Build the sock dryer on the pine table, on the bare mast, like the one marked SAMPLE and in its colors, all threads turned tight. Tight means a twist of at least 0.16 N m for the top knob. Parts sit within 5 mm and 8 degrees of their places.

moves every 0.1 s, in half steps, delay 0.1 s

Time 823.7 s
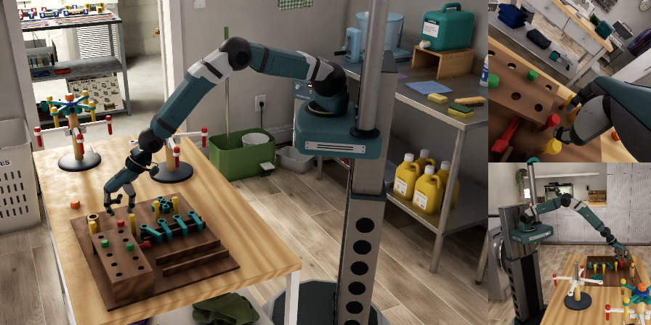C528 R406718583503600493404501471021t515522624i516573625m506544574e494610626

hold
hold
R500516502
R498530502
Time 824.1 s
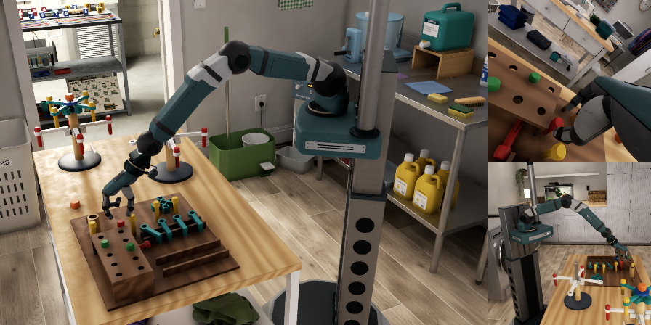C528 R406718582503600492404500471021t515522624i516573625m506544574e493610625

R500534502
R500528500
R500516500
R500506500
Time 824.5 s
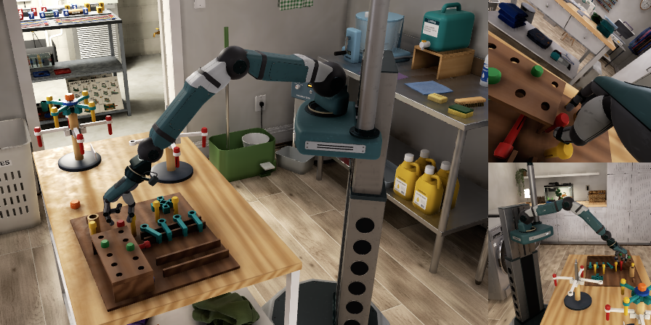C528 R406725583503600492404501471021t515522624i516573625m506544574e492615625

hold
Rt500505500i499496500
hold
Rt500505500i500496500
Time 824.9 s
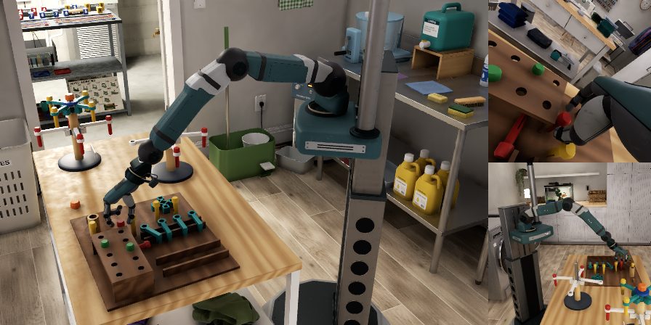C528 R406725583503600492404500471018t515524625i515571625m506544574e492615625

Rt500505500i500495500
Rt500504500i500495500
Rt500504500i500495500
Rt500504500i500495500
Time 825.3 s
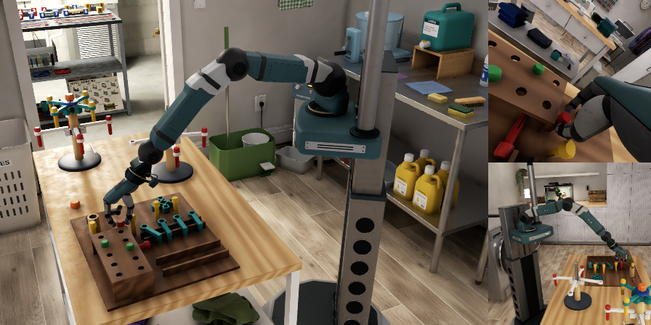C528 R406725583503600492404500471010t515529625i515566625m506544574e492615625

Rt500501499i500498499
Rt500505498i501495498m500500498
Rt500508498i501493498m500500497
Rm500500497
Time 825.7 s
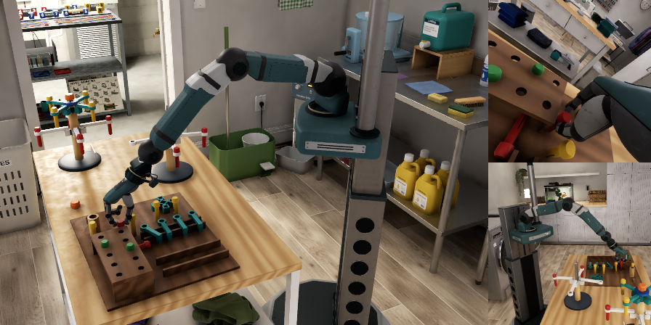C528 R406725583503600492404500471009t515530624i515564625m506544573e492615625

Rt501507498m500500497
Ri501493498m500500497
Rm500500497
Rm500500497
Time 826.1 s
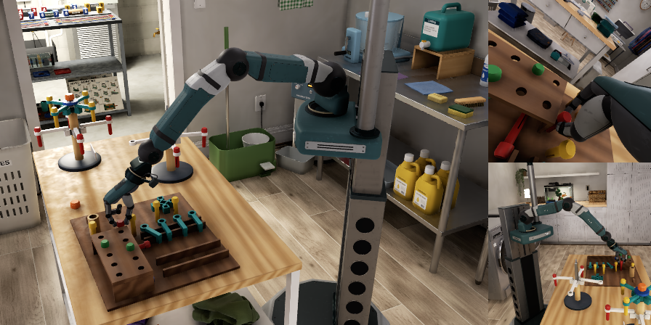C528 R406725583503600492404500471008t515531624i515564625m506544569e492615625

R500496502
R500480512500502500500m500500497
R501462528500504500500
R504452564500510500500m500500497
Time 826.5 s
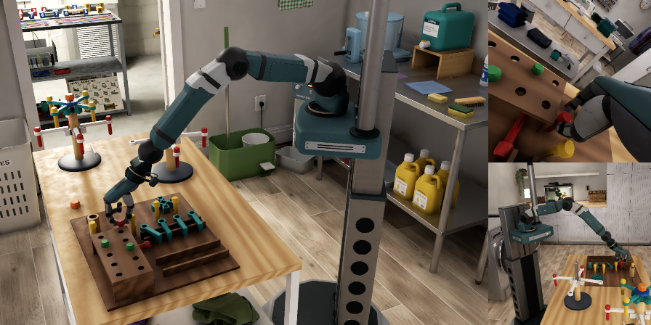C528 R406722584503600492404500472008t515530624i515564625m506544566e493611626

R508454598500516500500
R509456618500518500500
R510456622500518500500m500501499
R508456622500520500500
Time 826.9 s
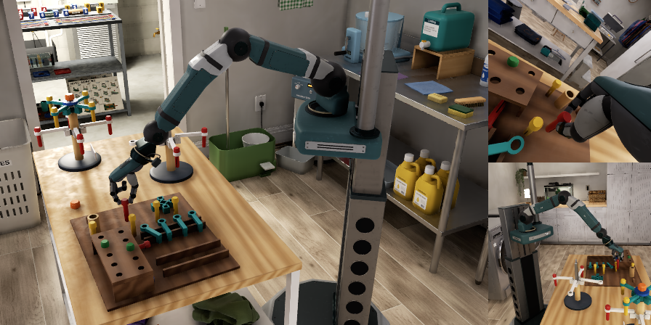C528 R408713604501600491402500482008t515530624i515564625m506544563e495597637

R508456624500520498500
R509456626502520498500
R509456626502520498500
R508456624500522500500
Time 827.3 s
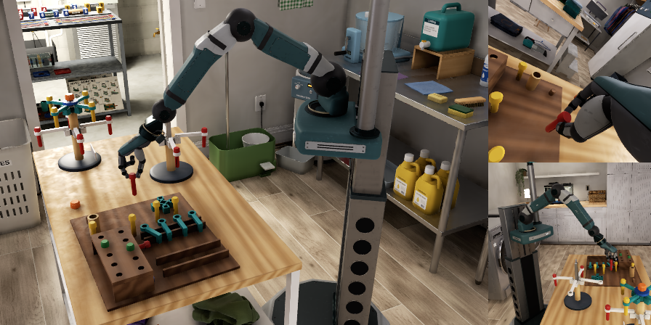C528 R410704629500600491400500497009t515530624i515564625m506545563e499587649

R508456624500522500500
R509456626500522500500
R510456626502522498500
R510456626502522498500
